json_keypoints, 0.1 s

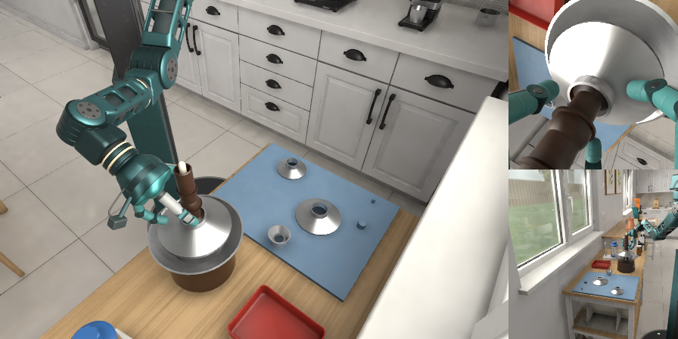R -25 -546 224, 45 -1 -89, -42 88 -23, 76, tips 0 -46 152, 40 23 152, -40 23 152. Base. Camera 29 -981 750, 16 69 -71, 98 -22 0
{"arm": {"points": [-79.2, -544.7, 331.0, -5.2, -588.3, 234.6, -45.7, -504.6, 212.9], "thumb": [0.0, -46.1, 152.2], "index": [39.8, 23.0, 152.2], "middle": [-40.0, 23.1, 152.3]}, "base": [0.0, 0.0, 0.000]}

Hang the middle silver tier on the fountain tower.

{"arm": {"points": [-83.5, -545.0, 344.8, -9.3, -588.6, 248.5, -49.9, -504.8, 226.8], "thumb": [0.0, -45.9, 152.2], "index": [39.7, 23.5, 152.1], "middle": [-40.3, 23.4, 152.3]}, "base": [-0.1, 0.0, 0.000]}
